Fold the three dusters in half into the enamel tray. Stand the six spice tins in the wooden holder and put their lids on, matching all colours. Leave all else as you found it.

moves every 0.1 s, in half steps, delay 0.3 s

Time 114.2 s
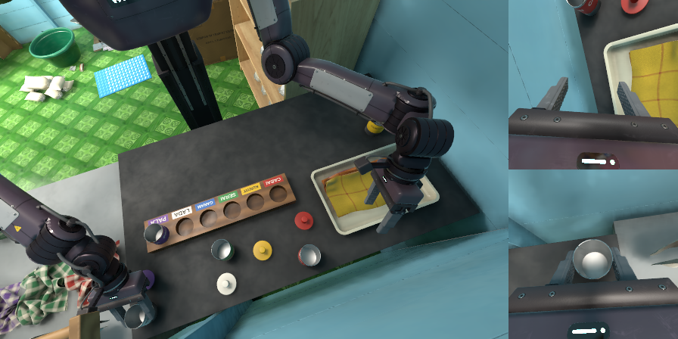C565 R417661222518575437403500474051e348566303 L562640279487589457501544590075e511595365

R515468544500494500500
R525476544500492500500
R534486547500490500500
R543496547500488500500
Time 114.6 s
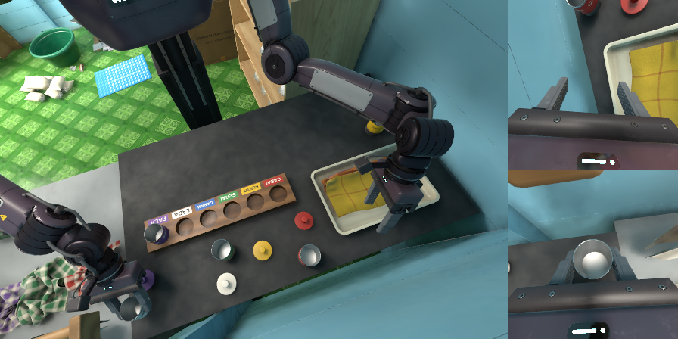C565 R418653229518575436404500472051e343562304 L562640280487589457501544590075e511596364

R547498547500486500500
R546498549500486500500
R545498548500488500500
R543498547500488500500
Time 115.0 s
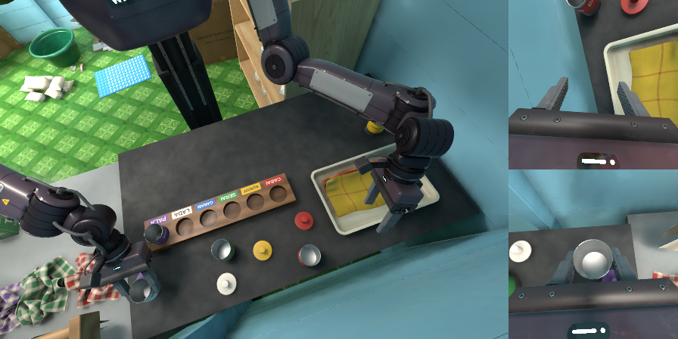C565 R426651239524575438407500464051e343562305 L562640280487589457501544590075e511596364

R543498547500488500500e515506492
R538498550500488500500
R520498554500490500500
R503502561500490500500
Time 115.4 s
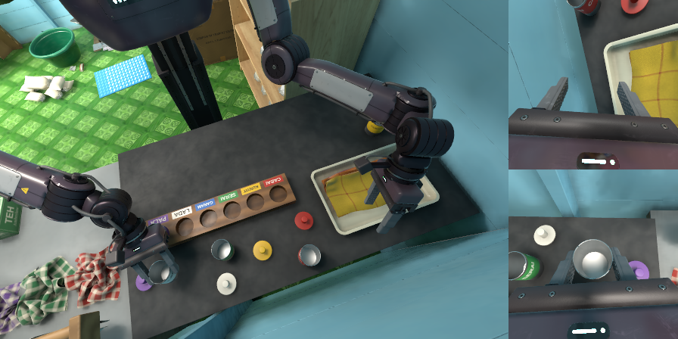C565 R436651249529575441411500455051e345564304 L562640280487589457501544590075e511595365

R495502563498492499500
R495502563500494500500
R495502561500494500500
R494502557500494500500
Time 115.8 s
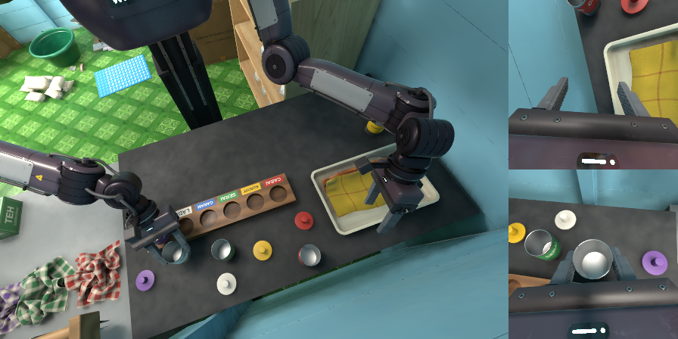C565 R439651261534575444414500448051e343564306 L562640280487589457501544590075e512595365

R496504549500494500500
R498506537500494500500
R498510520e505502497
R498512508
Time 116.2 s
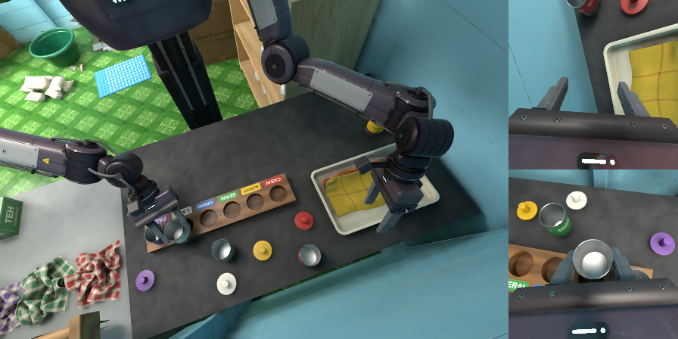C565 R438652274536575445417500444051e340564309 L562640280487589457501544590075e512595365

R499508504
hold
hold
hold
